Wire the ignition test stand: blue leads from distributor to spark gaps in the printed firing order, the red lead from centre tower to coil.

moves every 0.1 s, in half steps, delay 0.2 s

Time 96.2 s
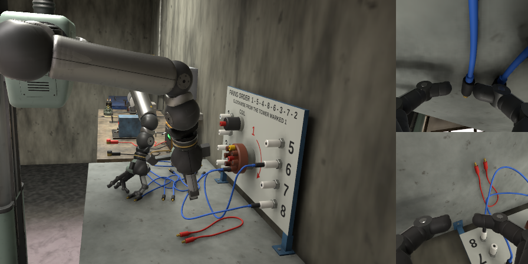C513 R497584452511592538474466590024t500478629i523600631m500520630r477600631e425501391 L436646574482591464589499454023t500521628i523397629m500480630r477397629e420526645

L495514503
Li500505505
hold
Lt500499501m500501500
Lt500496501i500505504m500504501
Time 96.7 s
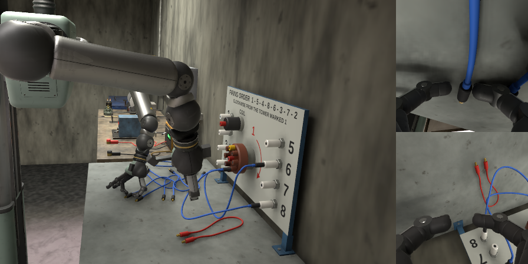C513 R498584451511592538474466590024t500478629i523600631m500520630r477600631e425501391 L435648575481592465589501454023t500521628i523393625m500480630r477397629e420528644

hold
Lt500496500i500503503m500505500
Lt500497500m500505500
Lt500497500m500505500
Lm500505500
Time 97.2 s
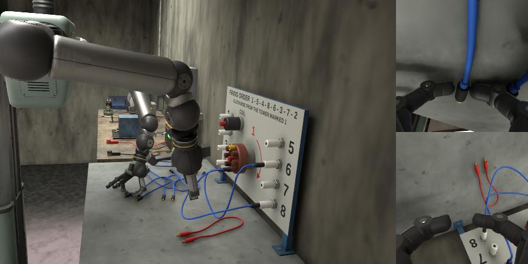C513 R497584452511592538474466590024t500478629i523600631m500520630r477600631e425501391 L434648575480592465589502454015t500517629i523395626m500485631r477397629e421527644

Lt500498499i500504504m500506497r500501501
Lt500491494i500506506m500516489r500505504
L495506503t500485489i500508508m500525480r500506505
Lt500484489m500526480r500506505
Lt500483490m500527480r500506505
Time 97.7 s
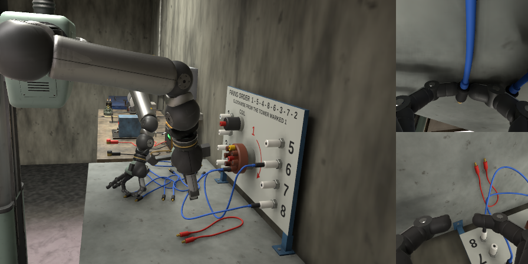C513 R497584452511592538474466590024t500478629i523600631m500520630r477600631e425501391 L434648575480592465589502454009t500516628i523394626m500489630r477400631e421527644

Li500509508r500506505
Li500509508r500507505
Li500509508m500527479r500507504
hold
L498488501i500509508r500505503
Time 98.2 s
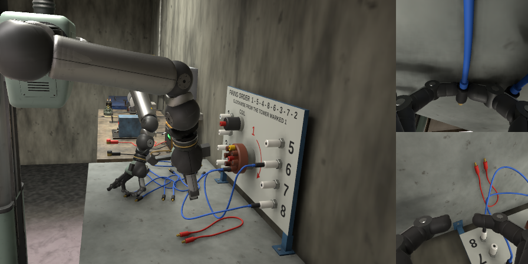C513 R497584452511592538474466590024t500478629i523600631m500520630r477600631e425501391 L434648575479592466589503454008t500515627i523396628m500489630r477409639e421527644

L499458504r500507504
L507428512i500509507r500507504
L519406526t500486492i500508506m500524483
L531394538t500490495i500507505m500519488r500504502e487426532
L535392543t500488494i500506504m500520487e488420526
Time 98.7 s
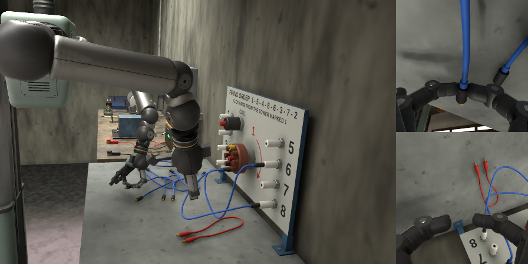C513 R497584452511592538474466590024t500478629i523600631m500520630r477600631e425501391 L436637577481592465589501454008t500515627i523406637m500489630r477419644e419522648

L537394544t500486492i500502501m500523484
L537396544t500485490m500525481r500501500
L537394546500496500500t500483489i500501500m500527478
L533394545500488500500i500503502
L533392543500482500500i500504502
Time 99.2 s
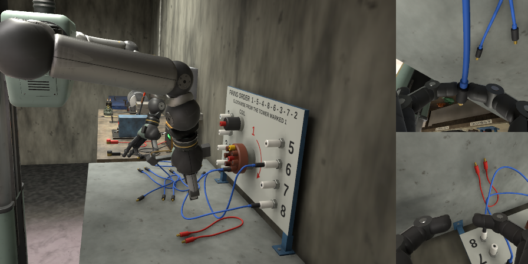C513 R497584452511592538474466590024t500478629i523600631m500520630r477600631e425500391 L446607588482591464589500455008t500515628i523412641m500489630r477422645e413502656

L533392543500476500500i500504502
L532394540499472498500e455452518
L530392540499470496500i500503501
L529392537499470498500
L529390537497468497500i500503501
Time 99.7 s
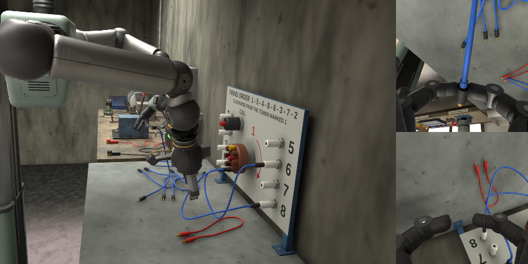C513 R497584452511592538474466590024t500478629i523600631m500520630r477600631e425501391 L456577600492591460597498475008t500514628i523418643m500489630r477422645e401487663

L529390537495468496500i500503501
L527390537495466496500
R498498501 L527392535492466498500e470470502
L527388535490464497500e473468499
L527390535490464497500
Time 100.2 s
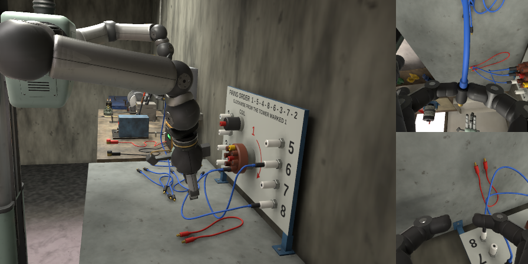C513 R497584452511592538474466590024t500478629i523600631m500520630r477600631e425501391 L465547610508590456600494507008t500514628i523422645m500489630r477422645e389479666

L527390535488464499500
L529392521485460502500
L532396499480452503500
L531420463476450504500
L525458420472454504500e504508501
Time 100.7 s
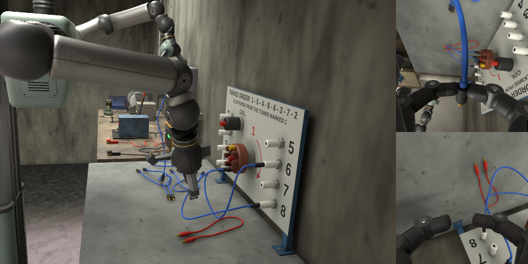C513 R497584452511592538474466590024t500478629i523600631m500520630r477600631e425501391 L474516617526583451590497544008t500514628i523422645m500489630r477422645e383473666

L519490391471458506500e510516503
L515510384473462507500
L513520383473466507500
L512524379473470507500
L511528381473470509500e549512487
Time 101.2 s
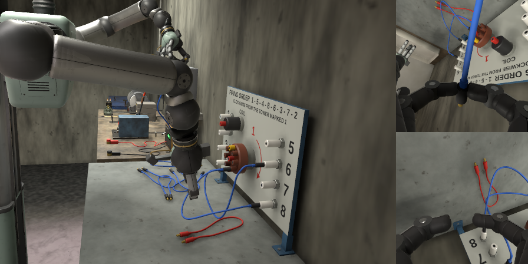C513 R497584452511592538474466590024t500478629i523600631m500520630r477600631e425501391 L481509596541574447567515572007t500514628i523422645m500489630r477422645e385475666

L510536384470470510500e555512482
L513552396466470511500
L516574407463470512500
L516592430465472515500
L515608454465474515500
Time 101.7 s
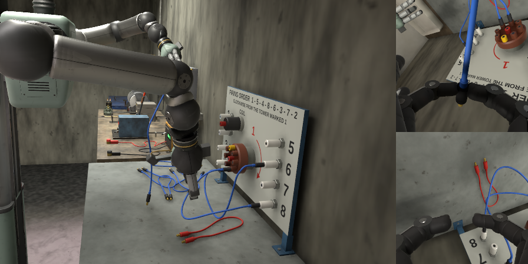C513 R497584452511592538474466590024t500478629i523600631m500520630r477600631e425501391 L486520561553561441539545581007t500514628i523422645m500489630r477422645e399480662

L515616475466476515500e522588496
L515620490469480514500e509588498
L516624496471482513500e503594497
L515624498473484513500e500594492
L515624498473486513500e500590485
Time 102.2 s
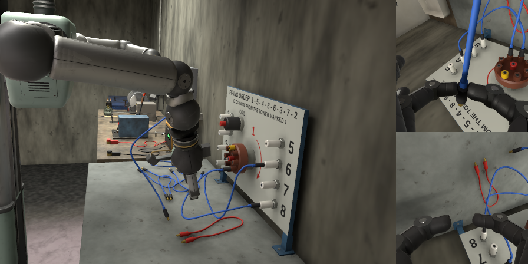C513 R497584452511592538474466590024t500478629i523600631m500520630r477600631e425501391 L492550552558550436513572568007t500514628i523422645m500489630r477422645e408501660

L515626498473486513500e502586480
L517622499475488514500
L521620500478490512500
L532610505483492510500
L549598510486492506500
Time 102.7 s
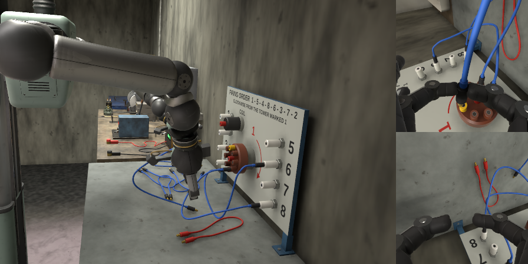C513 R497584452511592538474466590024t500478629i523600631m500520630r477600631e425501391 L498584551561542432495587549007t500514628i523422645m500489630r477422645e408525655

L561570513491494504500e530540453
L560532515e533514464
L544504513e525500478
L517496507t500485490i500501501m500526480r500501500e513498491
L501494504500498500500t500488493i500503501m500522485r500503501
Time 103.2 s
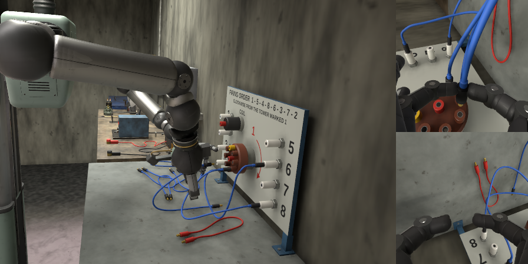C513 R498584452511592538474466590024t500478629i523600631m500520630r477600631e425501391 L513603554562538431489591541007t500514628i523422645m500489630r477422645e414538644

Lt500492496i500505502m500517490r500505502
Lt500493497i500503501m500514492r500502501
L498500501i500499500
Li500494497r500494497
Li500483491r500483491
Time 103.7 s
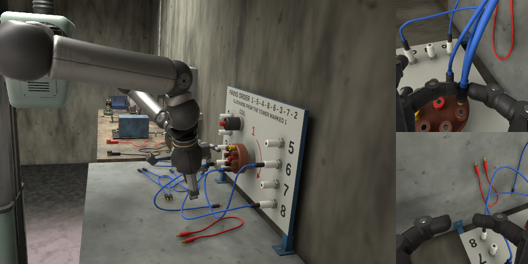C513 R497584452511592538474466590024t500478629i523600631m500520630r477600631e425501391 L514602554562539432488591541008t500515628i523426646m500489630r477426646e415538644

Li500482490r500482490
Li500482489r500482489
Li500485489r500485489
Lt500492495
Lr500494495
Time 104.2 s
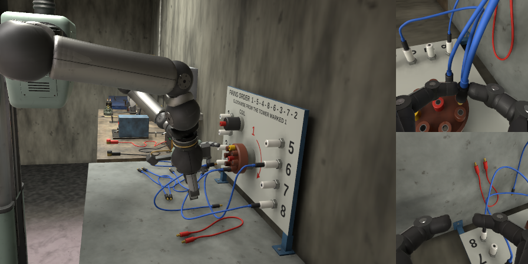C513 R497584452511592538474466590024t500478629i523600631m500520630r477600631e425501391 L514603554562539432488591541008t500515629i523404635m500489630r477405635e415538643

hold
hold
hold
L508496509499504504500
L521496514498508508500
L527496516498510508500
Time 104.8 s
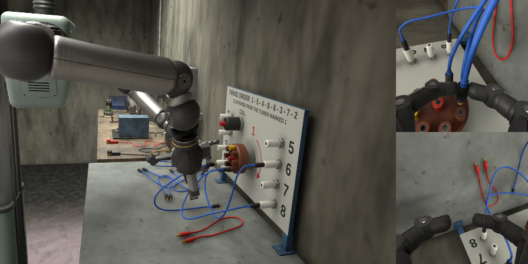C513 R497584452511592538474466590024t500478629i523600631m500520630r477600631e425501391 L514603554562539432488591541008t500515629i523397629m500489630r477396628e415538643

L525498513498508508500
L522496510
L515498506
L514498508
L514498508
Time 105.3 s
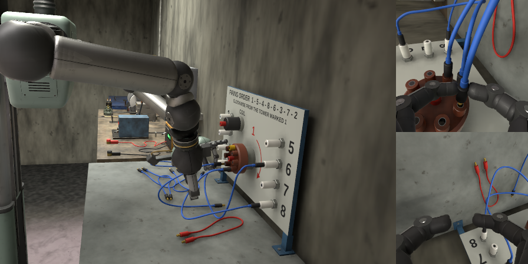C513 R498584452511592538474466590024t500478629i523600631m500520630r477600631e425501391 L521602557555541427485591540008t500515629i523397629m500489630r477396628e420536640

L509496505
hold
hold
hold
hold
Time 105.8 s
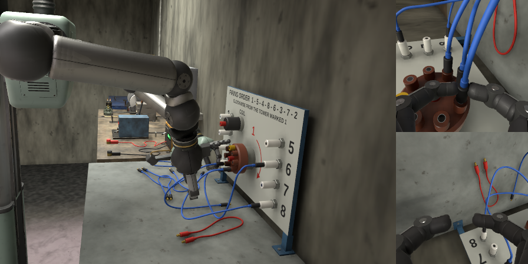C513 R497584452511592538474466590024t500478629i523600631m500520630r477600631e425501391 L524602558555541427485591540008t500515628i523397629m500489630r477396628e421536638

L505498506
L510498507
L514496508
L516496509
L518496509
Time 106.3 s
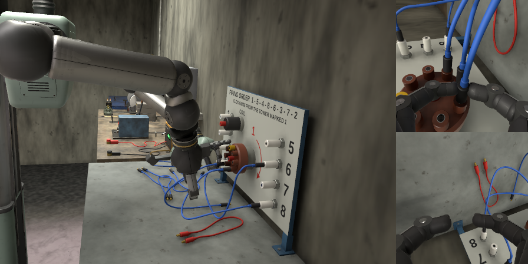C513 R497584452511592538474466590024t500478629i523600631m500520630r477600631e425501391 L524603558555541427485591540008t500515628i523397629m500489630r477396628e422536638

L516496509
hold
L514496510
hold
hold
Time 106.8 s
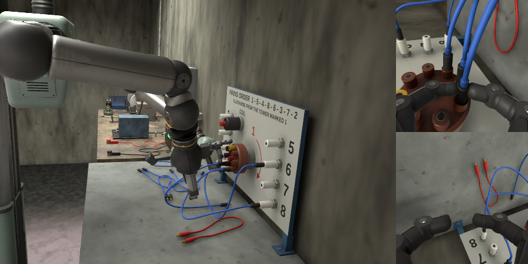C513 R497584452511592538474466590024t500478629i523600631m500520630r477600631e425501391 L526602559555541427485591540008t500515628i523397629m500489630r477396628e423536637

L505498506500500500500t500496498m500507496
L498498501t500500501m500501500
L496498501t500501500m500500501
Lm500499500
Lt500501499
Lt500502499m500500499
Lt500506500m500496499
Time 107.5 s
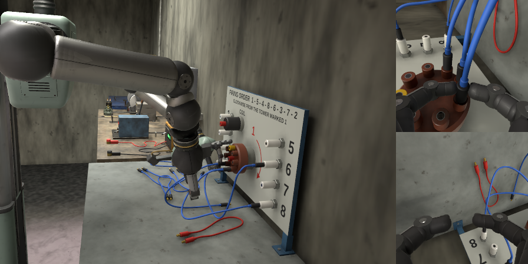C513 R498584452511592538474466590024t500478629i523600631m500520630r477600631e425501391 L525602559555541427485590540011t500516628i523397629m500487631r477396628e422536637

Lt500508501m500492500
Lt500505501r500501501
Lt500501501m500496501
Lm500499500
hold
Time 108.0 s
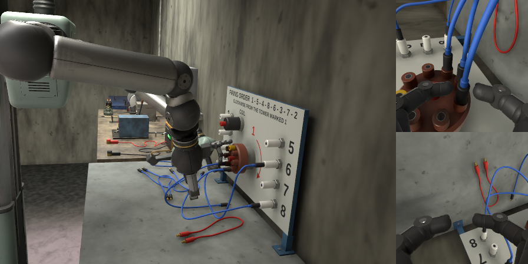C513 R497584452511592538474466590024t500478629i523600631m500520630r477600631e425501391 L525602559555541427485590540024t500523628i523397629m500481630r477396628e422536637

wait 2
L480498496
L463498490e490496514
L458502486
L460506480
L467516478
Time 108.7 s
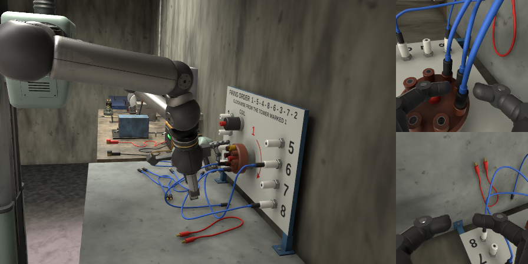C513 R498584452511592538474466590024t500478629i523600631m500520630r477600631e425501391 L522603557555541427485590540024t500522629i523397629m500480630r477397629e421535639

L479516477
L490510485
hold
hold
hold
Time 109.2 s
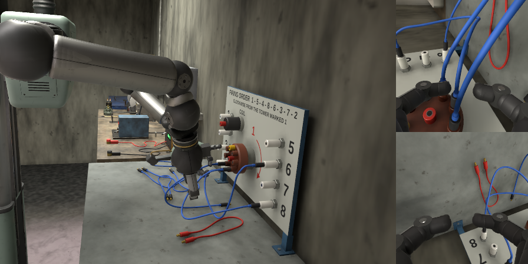C513 R497584452511592538474466590024t500478629i523600631m500520630r477600631e425501391 L515606552555541427485590540024t500522629i523397629m500480630r477397629e419538640

hold
Lt500498500m500502500
Lt500495500m500505500
hold
Lt500496500m500505500
Lt500497500m500505500
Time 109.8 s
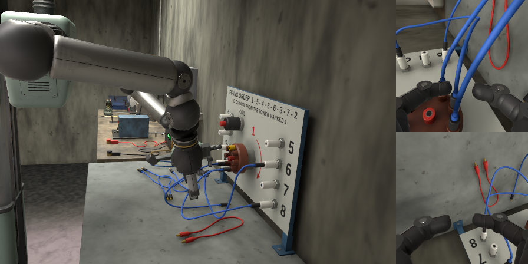C513 R497584452511592538474466590024t500478629i523600631m500520630r477600631e425501391 L515606552555541427485590540021t500520629i523397629m500481630r477397629e419538640

Lt500497500m500505500
Lt500497500m500505500
Lt500496500m500505500
Lt500496500m500505500
Lt500496500m500505500
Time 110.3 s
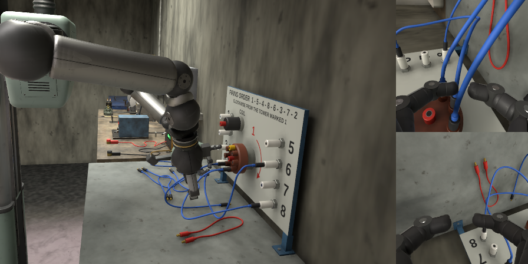C513 R497584452511592538474466590024t500478629i523600631m500520630r477600631e425501391 L515606552555541427485590540009t500516629i523397629m500489630r477397629e419538640

Lt500496500m500504500
Lt500495499
Lt500495499
Lt500500499
Lt500499498i500503503m500504498r500502502
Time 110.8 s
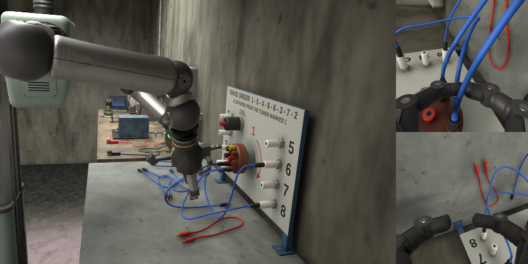C513 R497584452511592538474466590024t500478629i523600631m500520630r477600631e425501391 L515606552555541427485590540000t500511630i523397629m500495631r477397629e419538640

Lt500499498i500506505r500504503
Lm500504498r500505504
L491500502t500498499i500504504r500504503
L471506498504502501500i500505504r500506504
L447514495508504502500i500503503r500506505
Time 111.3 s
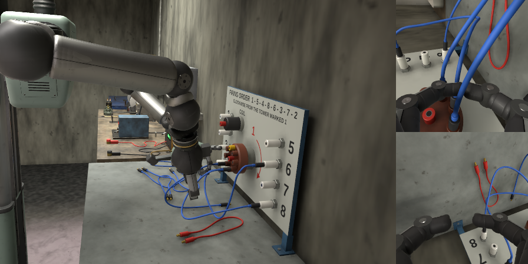C513 R497584452511592538474466590024t500478629i523600631m500520630r477600631e425501391 L515606552555541427485590540000t500510629i523402633m500496630r477402633e419538640

L427520492514504502500i500501500r500505504
L414524488518504501500t500491495i500497498m500513491r500503502e483490522
L409526484520506504500t500485490i500500499m500522482r500501501e488486519
L413524485522508504500t500482486i500506504m500527476r500504502
L411524485522508504500t500483487m500526477r500505503
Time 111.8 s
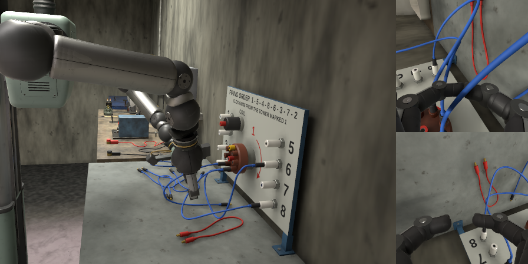C513 R497584452511592538474466590024t500478629i523600631m500520630r477600631e425501391 L498612549551551431485585551000t500509628i523404635m500497630r477409638e414537645

L411524483524510505500i500507504
L411524483523510507500i500507504r500506503e504492501
L411522483525510507500i500507504r500506503e509492496
L410524480525512507500i500507504r500506503e513498491
L410524480525512507500i500506503r500506503e517500486
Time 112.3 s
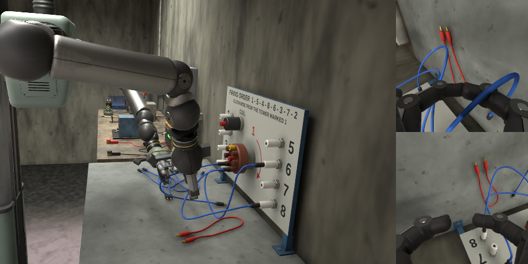C513 R497584452511592538474466590024t500478629i523600631m500520630r477600631e425501391 L474619545543567440486571569000t500508628i523414641m500497629r477415642e412535648

L409522484525512507500e520502481
L406522487526514510500i500503501e523502478
L404524502528516510500e525500478
L410522518528516510500e522496481
L417518536526516512500e517488490
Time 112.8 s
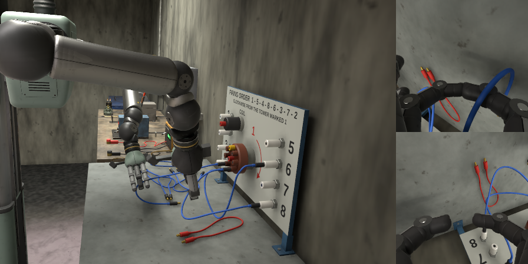C513 R498584452511592538474466590024t500478629i523600631m500520630r477600631e425501391 L450626541531583454491550586000t500508628i523422645m500497629r477422645e416535644

L429514552524516511500
L439512568522514510500
L447508576519512512500
L452506580518512511500
L460506580516510509500e483470529
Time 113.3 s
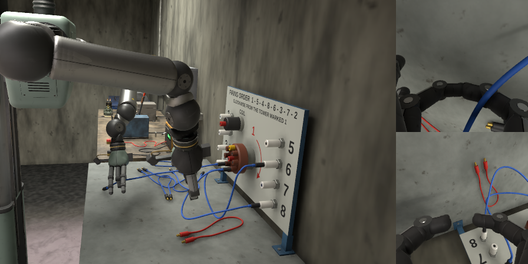C513 R498584452511592538474466590024t500478629i523600631m500520630r477600631e425501391 L430630554516594471501529596000t500508628i523422645m500497629r477422645e418531644

L466504569513508506500
L472502552509506505500
L483502529
hold
hold
